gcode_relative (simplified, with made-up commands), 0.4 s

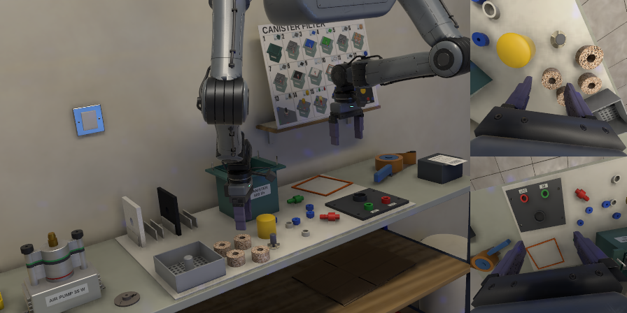R 195 -230 238, 0 0 -100, 0 100 0, 94. L 168 204 84, 0 0 -100, -70 71 0, 64. Base. Camera -977 865 651, 84 -48 -27, -52 -85 -9

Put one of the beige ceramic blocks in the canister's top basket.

T2 G91 G1 X-6.6 Y6.2 Z-16.4 A0.3 B0.2 C1.1 S63.6
